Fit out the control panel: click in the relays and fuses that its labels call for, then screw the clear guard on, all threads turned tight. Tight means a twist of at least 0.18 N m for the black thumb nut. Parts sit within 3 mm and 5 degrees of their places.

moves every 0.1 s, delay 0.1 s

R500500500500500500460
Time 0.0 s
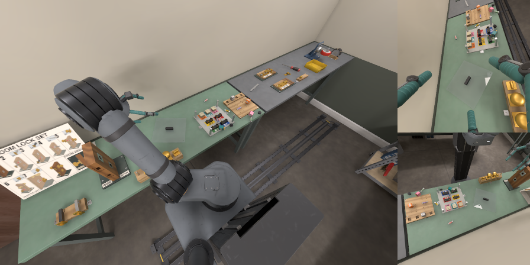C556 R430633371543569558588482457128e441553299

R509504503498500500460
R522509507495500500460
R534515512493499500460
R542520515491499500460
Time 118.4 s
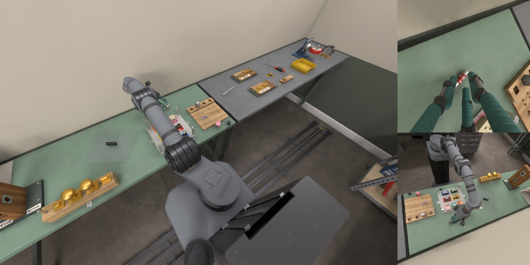C556 R435680433537584540556445562029e440602357

R505512506
R503508504
R502505503
R501502502501500500491
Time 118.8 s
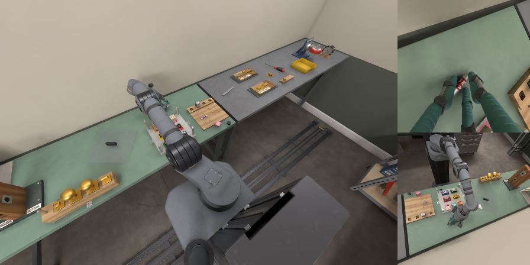C556 R437685435537584540556445562029e442607359

R501502501
R501502500500500500473
R500501500
hold
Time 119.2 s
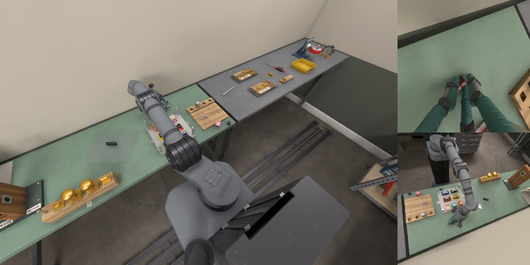C556 R437686436537584541556445562018e442607359

hold
hold
hold
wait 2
R500498500
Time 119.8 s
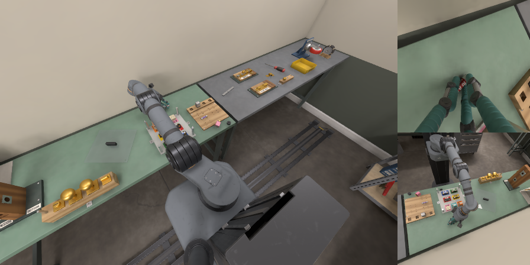C556 R437686436537584541556445562017e442607359

R500495500
R500492500
R500491500
R500494500
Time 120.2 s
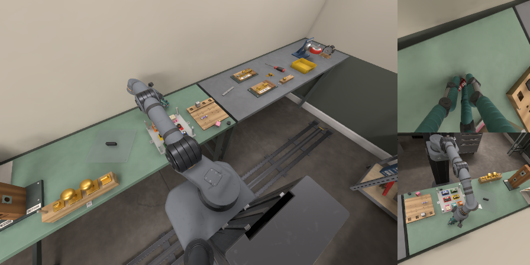C556 R437683436537584541556445562017e442606359

hold
hold
R502491495496493499500
R504483490491485499500
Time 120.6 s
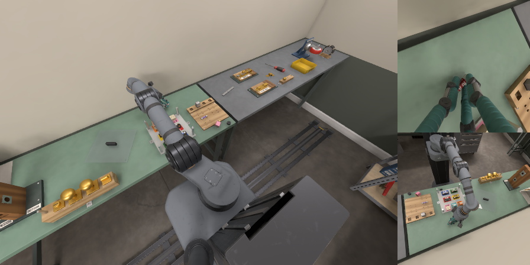C556 R437682435537584540555446563017e442605359

R507483484486478499500
R509488480483472499500
R510493479483469499500
R510496479483468500500
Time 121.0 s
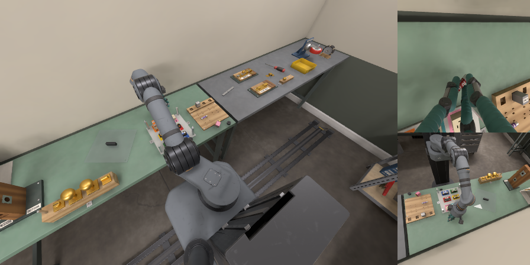C556 R440676428524591534525461588017e448587356

R510498479484468501500
R509498479486467502500
R509498479487466503500
R509497479488466504500
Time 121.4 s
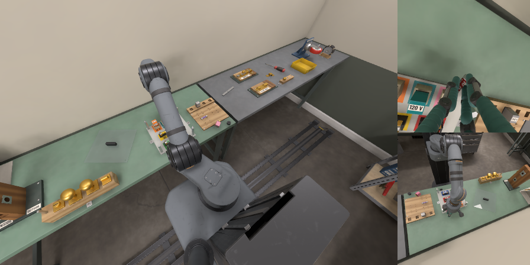C556 R444675419509597522478481596017e457575356

R510497479489465506500
R510498479491465507500
R510498479492465508500
R509497479493465509500
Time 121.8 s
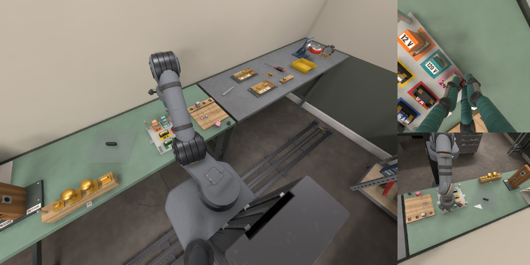C556 R448673410493599509433489573017e468567358

R509497479494466510500
R509498479496466511500
R509498479498465512500
R509497479499465513500
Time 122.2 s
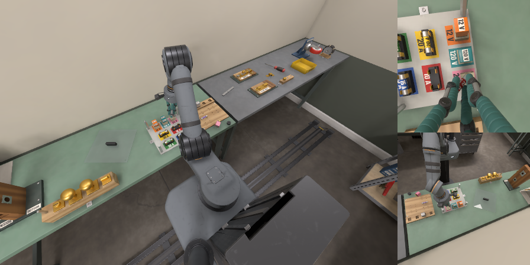C556 R453672401478597495407481531016e479563360

R509497479499467515500
R509498478500467516500
R509501479502467517500
R509505480503469516500
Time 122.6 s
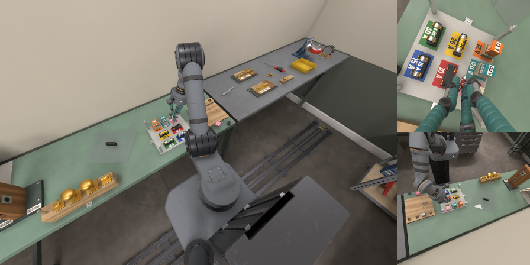C556 R456671391463591481410460483016e489562364

R508510483503475514500
R505513488503482511500
R502510494501490506500
R501504498500497501500
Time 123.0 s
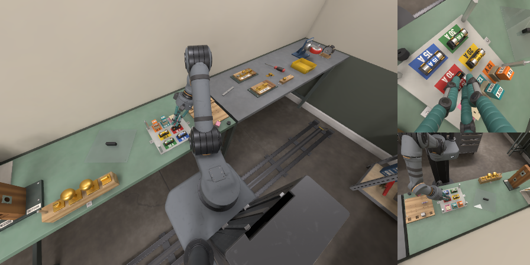C556 R459676385455584471430446454016e496567369

hold
hold
hold
R500501500
R500503500500500501500
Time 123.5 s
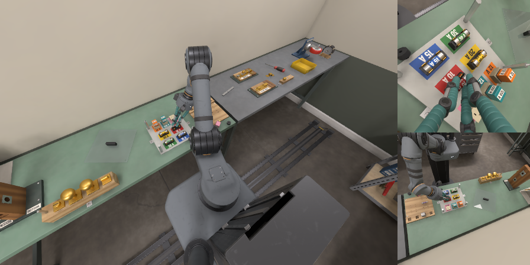C556 R459676384455584470430446453016e496568370

R500505500
R500506501
R500505501
R500505500
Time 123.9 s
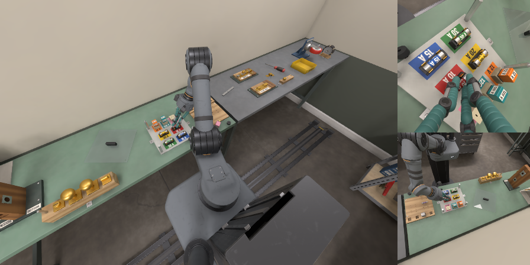C556 R459678385454584470431445453016e496569372

R500505500
R500506500
R500507500
R500508500
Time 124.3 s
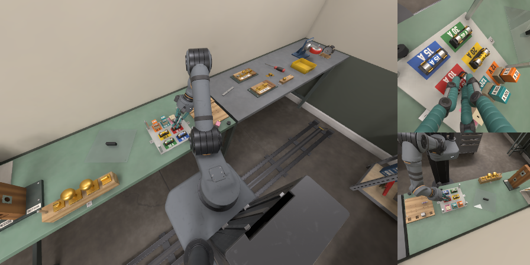C556 R459680385454583470431445453016e496571373

R500510500501500499500
R500510500
R500511500
R500513500
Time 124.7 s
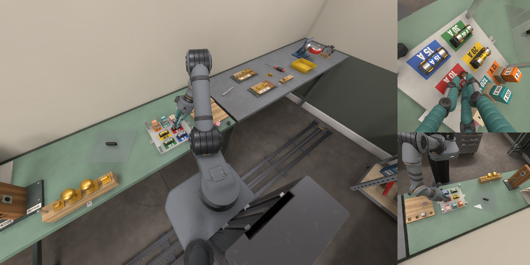C556 R459681385453583470431445453016e496571374

R500516500
hold
R499502502500500499500
R499502501
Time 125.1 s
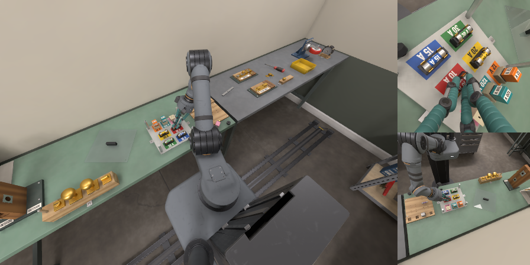C556 R459681386453583470432444453016e496572375

hold
hold
hold
hold
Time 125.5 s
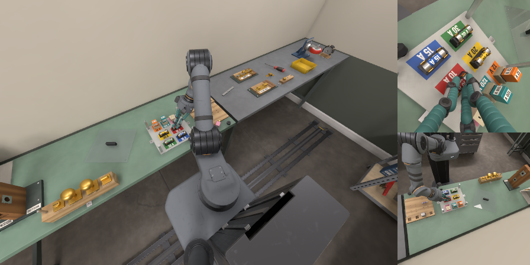C556 R459681385453583470431444453016e497571373

R500501500501500498500
R500500500
hold
R500499500
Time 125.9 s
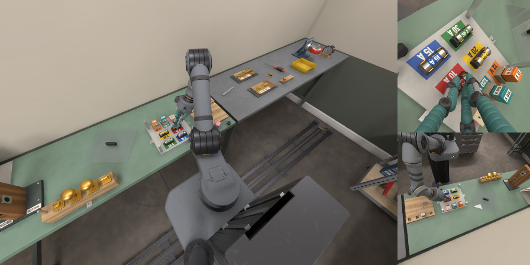C556 R459681385454584470431445453016e496571373

hold
hold
R500499500500500500510
R500499500500500500508
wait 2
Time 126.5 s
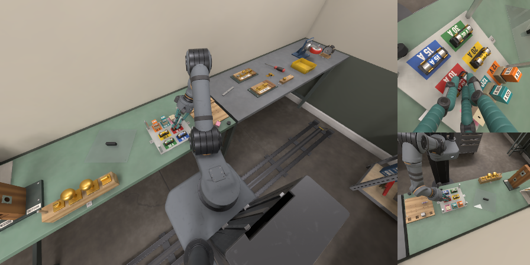C556 R459680385454584470431445453023e496571373

hold
hold
R502493501
R504487502
R504485502
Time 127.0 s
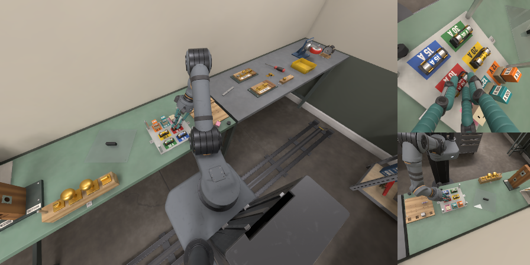C556 R460679385454584470431445453025e497570372

R503487502
R502492501
hold
hold
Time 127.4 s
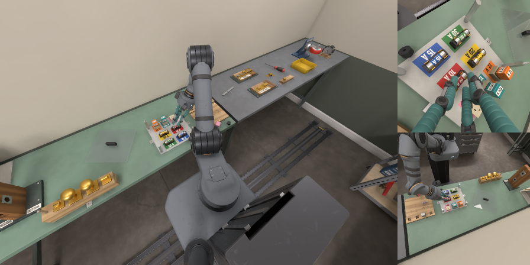C556 R461674386454584471430446453025e498567370

hold
R500499500
R500492500e500492501
R500484500e499484501
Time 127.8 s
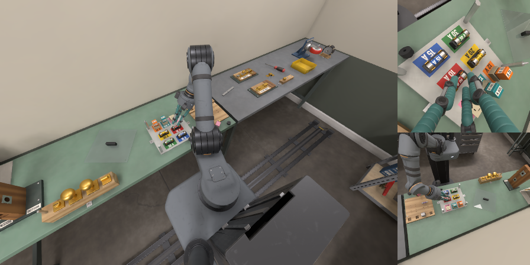C556 R461673385454584470431445453025e498567370

R500478500e499478500
R500475500e500476498
R500474500e500476498
R500476500e500477499
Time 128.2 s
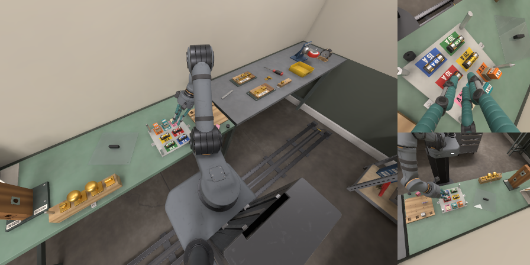C556 R461673386454584471431446453025e498567369

R499479500e500479500
R500481500e500481501
R500485500e500482502
R500491500e500488503
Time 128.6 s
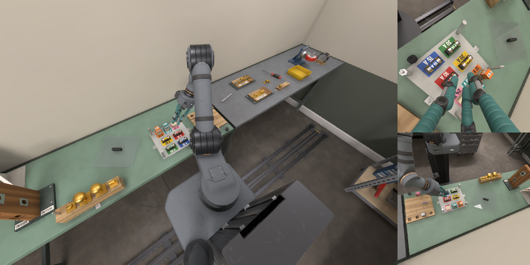C556 R461673386454584471431446453025e498567369

hold
hold
hold
hold
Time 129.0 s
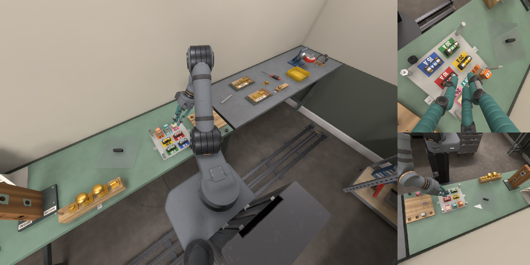C556 R461674386454584470431446453025e498567370

hold
R502501497500496496520
R505503494501491492500
R506504492501487490500
R508504490501485488500
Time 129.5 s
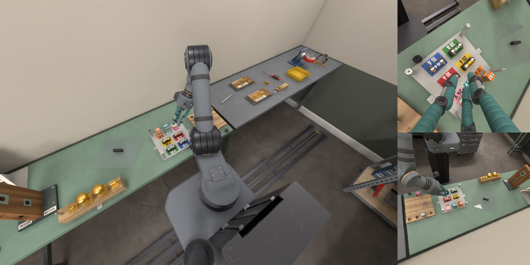C556 R462675384461586468431450448029e495566369

R510505489502484487500
R509505489503483488500
R509504489504482488500
R509504489505481488500
